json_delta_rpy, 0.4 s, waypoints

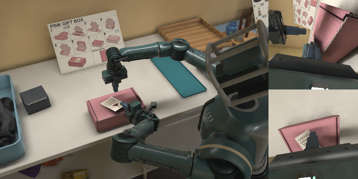R 609 -160 906, 9 -9 -99, -69 -73 0, 0. L 543 -102 872, 87 -47 -17, -13 12 -98, 0. Base. Camera 40 828 1823, 33 -70 -63, -92 -39 -4

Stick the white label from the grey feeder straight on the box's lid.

{"right": {"position": {"x": 0.1, "y": 0.0, "z": 0.2}}, "left": {"position": {"x": -2.3, "y": -2.2, "z": 7.4}, "rotation": {"roll": 0.0, "pitch": 0.0, "yaw": -4.6}}, "base": {"forward": 0.1, "left": 0.1, "turn_left": 0.0}}
